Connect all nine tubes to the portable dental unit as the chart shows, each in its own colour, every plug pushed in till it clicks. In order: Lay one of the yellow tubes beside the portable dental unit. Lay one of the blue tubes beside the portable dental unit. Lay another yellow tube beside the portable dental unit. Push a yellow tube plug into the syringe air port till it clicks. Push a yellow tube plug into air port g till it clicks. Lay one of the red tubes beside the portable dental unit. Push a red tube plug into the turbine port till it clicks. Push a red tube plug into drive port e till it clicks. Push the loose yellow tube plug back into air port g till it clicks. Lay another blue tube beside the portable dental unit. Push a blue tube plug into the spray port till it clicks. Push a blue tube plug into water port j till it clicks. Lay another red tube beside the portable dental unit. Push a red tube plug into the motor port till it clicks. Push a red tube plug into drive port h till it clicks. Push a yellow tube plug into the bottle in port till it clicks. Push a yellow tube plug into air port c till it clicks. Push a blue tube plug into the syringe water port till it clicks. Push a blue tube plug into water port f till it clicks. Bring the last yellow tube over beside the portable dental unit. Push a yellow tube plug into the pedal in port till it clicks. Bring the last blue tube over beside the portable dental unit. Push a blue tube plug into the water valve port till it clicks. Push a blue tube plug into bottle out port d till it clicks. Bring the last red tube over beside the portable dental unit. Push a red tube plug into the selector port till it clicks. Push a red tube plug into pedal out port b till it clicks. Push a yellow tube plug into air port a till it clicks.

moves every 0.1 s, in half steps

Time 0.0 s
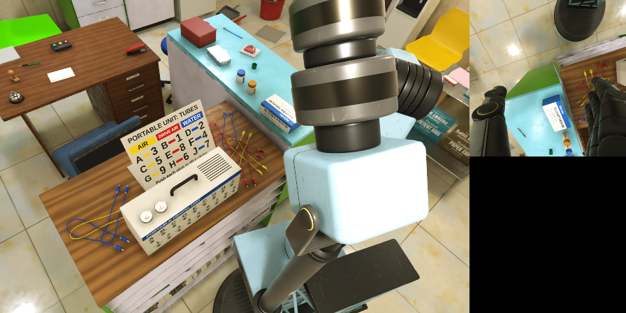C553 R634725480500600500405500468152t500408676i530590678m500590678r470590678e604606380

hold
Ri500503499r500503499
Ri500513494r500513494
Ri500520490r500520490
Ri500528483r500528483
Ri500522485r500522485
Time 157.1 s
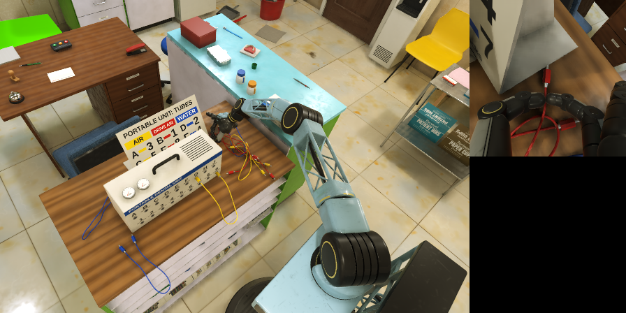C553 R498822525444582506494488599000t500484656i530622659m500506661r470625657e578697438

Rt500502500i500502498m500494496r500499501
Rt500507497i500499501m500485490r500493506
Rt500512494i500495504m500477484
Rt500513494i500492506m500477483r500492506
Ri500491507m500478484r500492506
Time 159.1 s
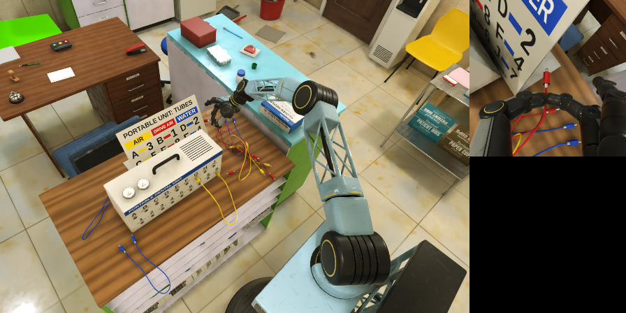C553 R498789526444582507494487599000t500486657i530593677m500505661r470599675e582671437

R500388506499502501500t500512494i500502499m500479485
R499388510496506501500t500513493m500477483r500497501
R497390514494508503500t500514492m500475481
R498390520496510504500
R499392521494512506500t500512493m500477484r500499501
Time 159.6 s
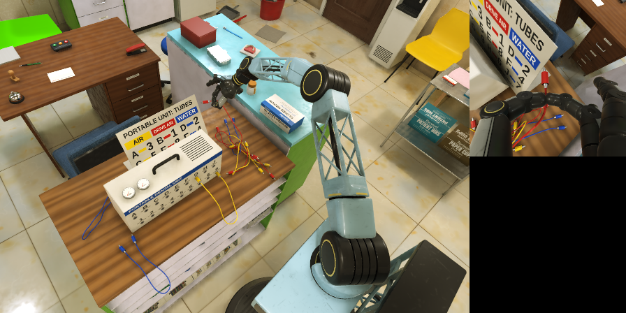C553 R498759529442581509502490599000t500486657i530594676m500504661r470595676e583651432

R499392524493514507500t500513492m500476482r500499500
R498392528493514507500t500514492m500475481
R498394528493516507500
R498398528493516507500r500501500
R498412523493514507500
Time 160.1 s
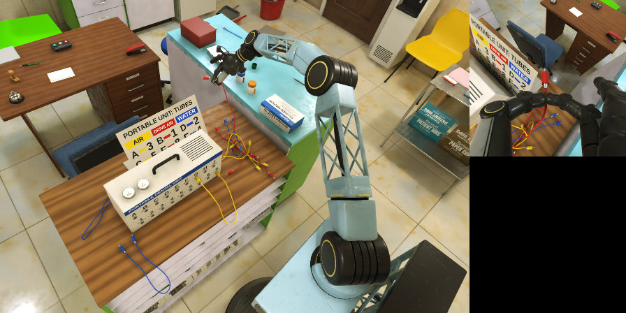C553 R497730536438578513517497598000t500486657i530594676m500504661r470595676e583639428

R497436517494510506500
R499462510
R500482506499502501500t500512493m500477483r500499500
Rt500509495i500497501m500482488r500497501
Rt500506497m500487491r500497501
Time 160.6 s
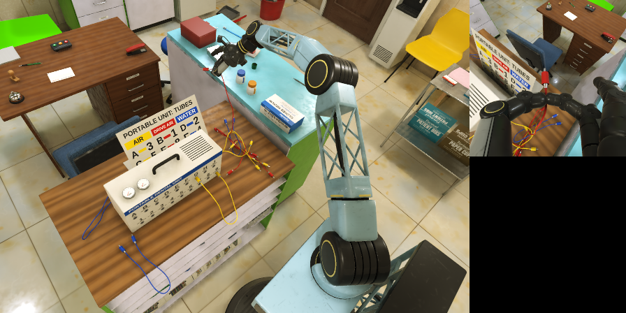C553 R497723538437577513521500598000t500486657i530593677m500505661r470593677e582637427

R500500500i500499501r500499500
Ri500501500r500501500
Rm500486491
Ri500501500
hold
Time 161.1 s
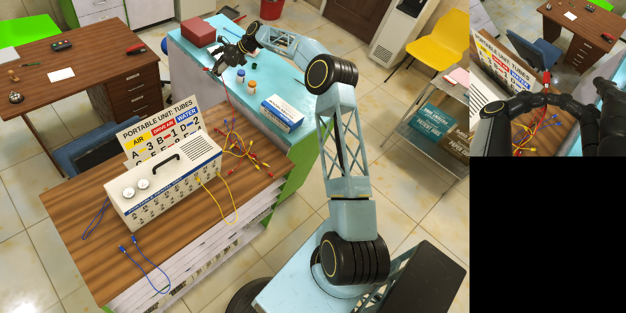C553 R497723538437577513521500598000t500486657i530594677m500505662r470594677e582637427

Rr500501499
hold
hold
hold
hold
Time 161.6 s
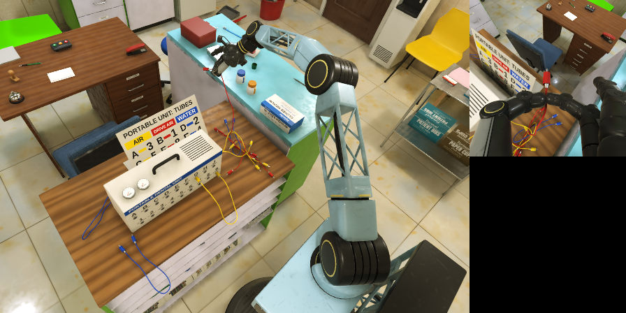C553 R497723538437577513521500598000t500486657i530594677m500505662r470595676e582637427

hold
hold
hold
hold
hold
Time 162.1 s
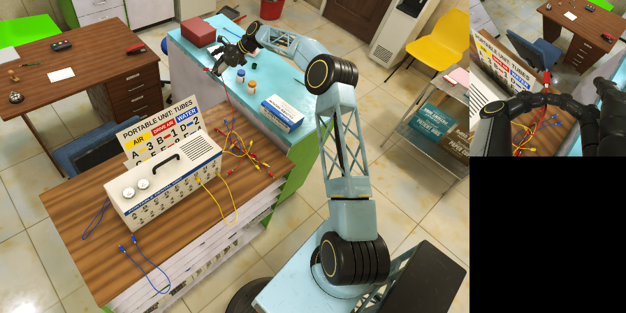C553 R497723538437577513521500598000t500486657i530594677m500505662r470595676e582637427

hold
hold
hold
hold
hold
R499490499
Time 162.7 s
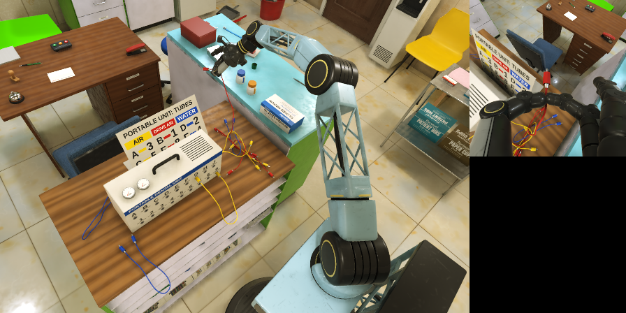C553 R497723538437577513521500598000t500486657i530594677m500505662r470595676e582637427

R497480497500502500500
R496474496
R494474494499502499500
R493470496
R494466497499502499500
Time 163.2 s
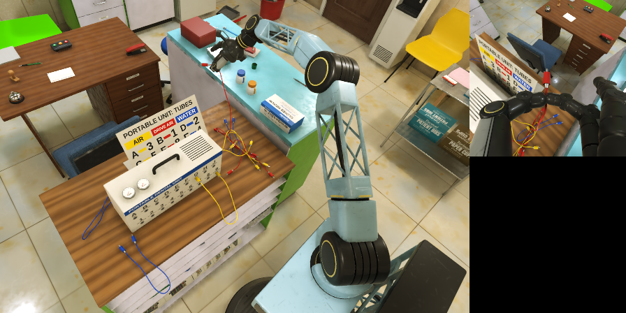C553 R495715537438577514523501597000t500486657i530594677m500505662r470595676e581633425

R496460496499502499500
R493452496499504499500
R491444497499504499500
R493438496497504500500t500507496m500485490
R494430497496504499500t500507497m500486491
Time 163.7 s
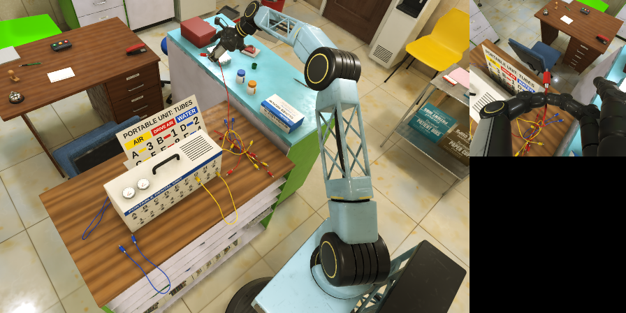C553 R494701536439578514526503596000t500486657i530594677m500505662r470595676e579628421

R496422499497506497500
R493418499497506497500t500508496i500501499m500484489
R491414497496506499500t500510495m500482487
R496410501496506499500t500511494m500479485
R497408500497506500500t500512493m500477483
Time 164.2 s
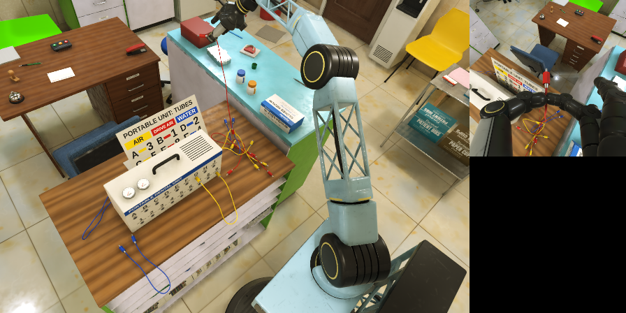C553 R493677536441579515532506595000t500486657i530595676m500505662r470595676e574623418

R496404499499508499500t500514492m500476481
R497402494497508497500t500514491m500475480
R494404489496508499500
R494412486496508499500
R494416477496508499500
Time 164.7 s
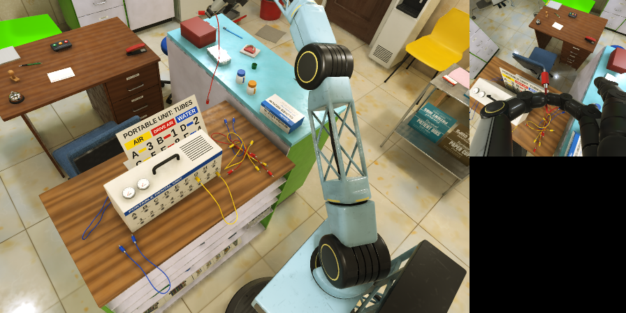C553 R492652533444581518540508591000t500487657i530595676m500504661r470595676e569620415

R491422469496508499500
R489430462496508499500
R489438456496508499500
R488446449496508499500
R485452441497508497500
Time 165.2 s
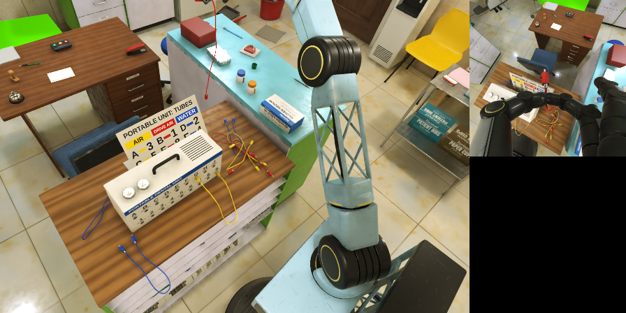C553 R489635521446582519547511588000t500486657i530595676m500505662r470595676e567610407

R483460434497508497500
R483466425496508499500t500514491
R483474420496508499500t500513492i500499501m500477482r500499501
R481482415497508497500t500514491m500475480
R478490410497508497500
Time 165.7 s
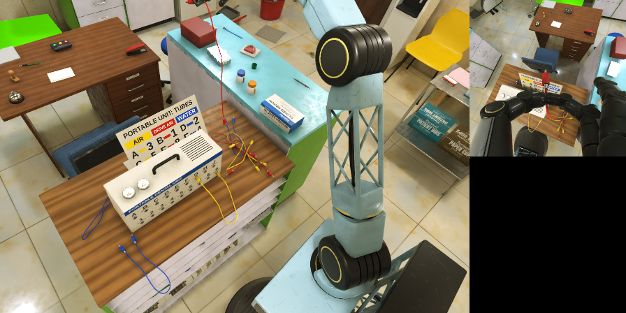C553 R483628500449583521554513583000t500486657i530594677m500505662r470594677e569591386

R477496406496508499500
R478498404496506499500
R480496406497506497500r500501499
R478496404497508497500e514464428
R478498404496508499500e514468430
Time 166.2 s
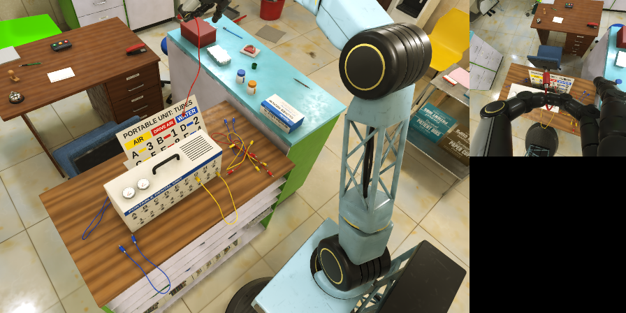C553 R477628474451584522561514578000t500486657i530594677m500505662r470594676e573577364

R480498406496508499500e511470430
R478498407496506499500
R478500407497506497500
R477500406497508497500
R478504407496508499500
